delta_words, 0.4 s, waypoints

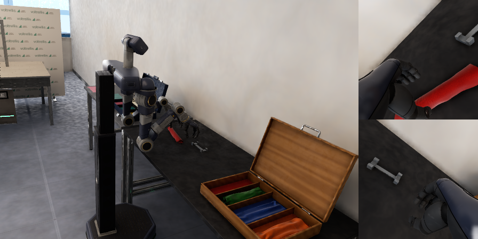R 136 777 1772, 1 100 0, 91 -1 42, 24, tips 15 27 124, 21 66 125, 4 66 125, -13 67 122, -28 69 109. L 42 862 2133, 1 100 -1, -95 0 -31, 64, tips 15 -7 124, 21 -86 125, 4 -86 125, -12 -87 122, -28 -90 109. Base. Camera 1799, 3 35 94, 100 -8 0

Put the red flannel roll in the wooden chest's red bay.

R right 0t500500500i500500500m500500500r500501500l500500500 L left 1 down 72 away 2 tipnear 1 ccw 1 open 1t500500500i500500500m500500500r500500500l500500500 B500500500
